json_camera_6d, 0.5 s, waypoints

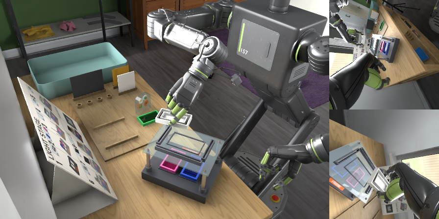R 31 19 907, -43 61 67, -35 57 -74, 31, tips 15 15 124, 16 78 126, 6 45 63, -10 42 56, -22 42 51. L 276 189 790, -40 88 26, 65 47 -59, 12, tips 15 -27 124, 15 -66 125, 7 -43 74, -10 -40 66, -21 -39 60. Base. Camera 1567, 1 -79 -62
{"right": {"position": [0.031, 0.019, 0.907], "rotation": [0.832, 0.553, 0.039, -0.346, 0.572, -0.744], "gripper": 0.031, "thumb": [0.015, 0.015, 0.124], "index": [0.016, 0.078, 0.126], "middle": [0.006, 0.045, 0.063], "ring": [-0.010, 0.042, 0.056], "little": [-0.022, 0.042, 0.051]}, "left": {"position": [0.276, 0.189, 0.790], "rotation": [0.645, 0.069, 0.761, 0.652, 0.470, -0.595], "gripper": 0.012, "thumb": [0.015, -0.027, 0.124], "index": [0.015, -0.066, 0.125], "middle": [0.007, -0.043, 0.074], "ring": [-0.010, -0.040, 0.066], "little": [-0.021, -0.039, 0.060]}, "base": [0.000, 0.000, 0.000]}

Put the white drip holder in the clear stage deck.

{"right": {"position": [0.070, 0.075, 0.910], "rotation": [0.792, 0.610, -0.027, -0.444, 0.545, -0.712], "gripper": 0.016, "thumb": [0.017, 0.033, 0.121], "index": [0.017, 0.060, 0.123], "middle": [0.006, 0.045, 0.063], "ring": [-0.011, 0.042, 0.056], "little": [-0.021, 0.041, 0.051]}, "left": {"position": [0.276, 0.189, 0.790], "rotation": [0.645, 0.070, 0.761, 0.651, 0.471, -0.595], "gripper": 0.013, "thumb": [0.015, -0.027, 0.124], "index": [0.014, -0.067, 0.125], "middle": [0.007, -0.043, 0.074], "ring": [-0.010, -0.041, 0.066], "little": [-0.021, -0.039, 0.060]}, "base": [0.000, 0.000, 0.000]}
